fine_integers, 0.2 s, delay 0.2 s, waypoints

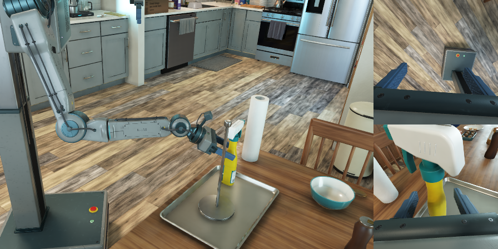R 745 -435 144, 89 -18 -43, -20 -98 0, 69. L 450 378 470, 0 0 -100, 0 -100 0, 110. Camera 379 -1378 728, 18 88 -44, 98 -17 6
74523,-43517,14376,25583,-2634,16170,6937,44999,37839,47000,31413,-8,-27,11000

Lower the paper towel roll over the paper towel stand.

73309,-43254,14841,25545,-2589,16310,9972,45015,37802,47008,31417,-8,-15,11000
